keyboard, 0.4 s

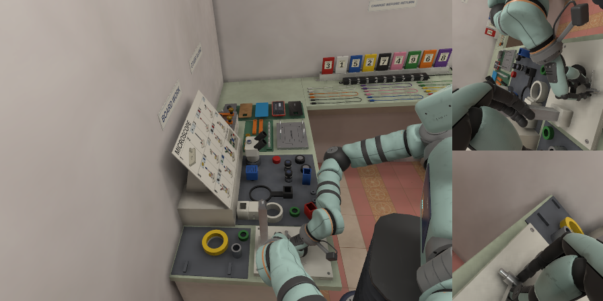R 104 846 482, -1 100 -1, -100 0 5, 2, tips 13 29 105, 13 50 107, 6 37 55. L 35 678 405, -32 93 18, -42 3 -91, 40, tips 13 -13 104, 17 -66 106, 4 -66 105. Base. Camera 1681, -8 62 78, 99 12 0

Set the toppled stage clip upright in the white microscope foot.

R> f1 w1 k13 q1 z6 thumb 0 -6 0 index 0 6 0 middle 0 0 1 L> x1
